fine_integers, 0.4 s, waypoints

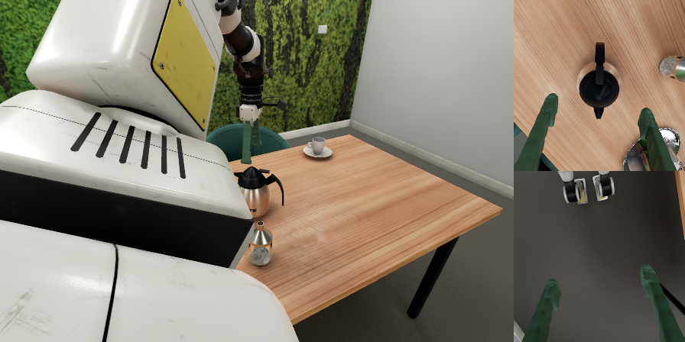R 433 15 1124, 0 0 -100, 0 100 0, 124. L 382 845 977, 0 0 -100, -50 -86 0, 124. Camera 173 86 1362, 25 83 -50, 96 -29 0
43332,1544,112378,-4,31405,-3,12400,38250,84492,97734,30318,-8208,-20,12400

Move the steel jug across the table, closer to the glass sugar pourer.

43333,1543,112374,-2,31406,-6,12400,38244,84607,96675,30067,-9126,-15,8800
